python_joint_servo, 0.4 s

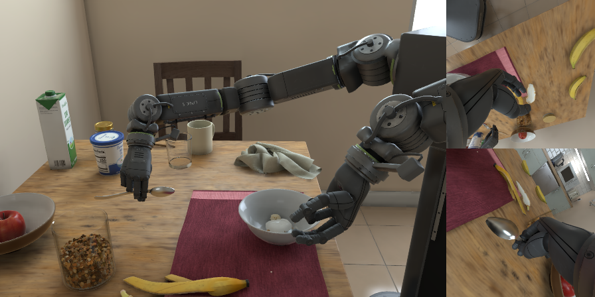R joints 51 55 -36 55 -88 71 107, 590 -465 69, 14 -10 -99, 59 81 0, 0, tips 13 46 99, 19 37 103, 4 32 99, -8 36 47, -18 35 43. L joints 121 17 -127 107 68 -36 -95, 571 -25 203, 87 -43 -24, 26 0 96, 24, tips 12 -21 104, 19 -58 105, 5 -58 105, -8 -34 56, -18 -33 50. Torso joints 636. Camera 970 274 539, -60 -70 -40, -75 66 -2
right.servo_j([0.895, 0.952, -0.629, 0.954, -1.538, 1.233, 1.867])
right.gripper.move(0.000)
right.move_thumb(0.013, 0.046, 0.099)
right.move_index(0.019, 0.037, 0.103)
right.move_middle(0.004, 0.032, 0.099)
right.move_ring(-0.008, 0.036, 0.047)
right.move_little(-0.018, 0.035, 0.043)
left.servo_j([2.109, 0.291, -2.216, 1.868, 1.190, -0.621, -1.665])
left.gripper.move(0.024)
left.move_thumb(0.012, -0.021, 0.104)
left.move_index(0.019, -0.058, 0.105)
left.move_middle(0.005, -0.058, 0.105)
left.move_ring(-0.008, -0.034, 0.056)
left.move_little(-0.018, -0.033, 0.050)
torso.move(0.636)

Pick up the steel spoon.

right.servo_j([0.890, 0.987, -0.634, 1.049, -1.552, 1.236, 1.872])
right.gripper.move(0.001)
right.move_thumb(0.018, 0.069, 0.082)
right.move_index(0.013, 0.022, 0.094)
right.move_middle(0.003, 0.024, 0.094)
right.move_ring(-0.009, 0.036, 0.047)
right.move_little(-0.018, 0.036, 0.043)
left.servo_j([2.104, 0.293, -2.216, 1.866, 1.176, -0.612, -1.664])
left.move_index(0.019, -0.057, 0.105)
left.move_little(-0.018, -0.033, 0.051)
